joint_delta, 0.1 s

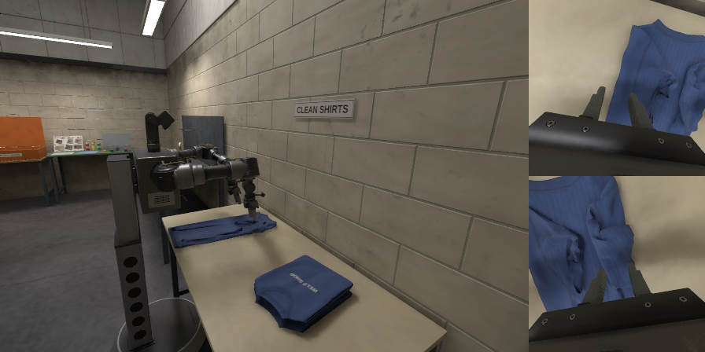R joints 95 12 -113 87 -66 -2 -16, 576 -109 102, 14 0 -99, 2 -100 0, 38. L joints 95 18 -110 95 -67 -13 -15, 588 139 123, 28 -1 -96, -2 -100 0, 41. Torso joints 763. Base. Camera -88 -1366 722, 50 83 -24, 86 -51 2

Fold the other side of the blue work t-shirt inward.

R494490501486496494522500 L500500500501500500501500 B500500500
